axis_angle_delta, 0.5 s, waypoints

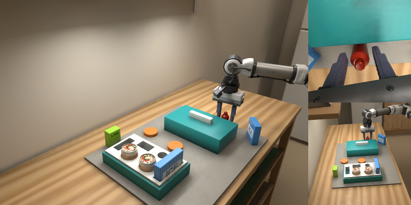R 654 -218 925, -1 0 -100, 98 21 -1, 44. Base. Camera 229 606 1413, 64 -63 -43, -69 -72 1

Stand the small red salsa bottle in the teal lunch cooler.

position: 0.0 0.0 0.0; rotation: -0.38 -0.93 -0.01 0.3; gripper: 2.6
base: 0.0 0.0 0.0
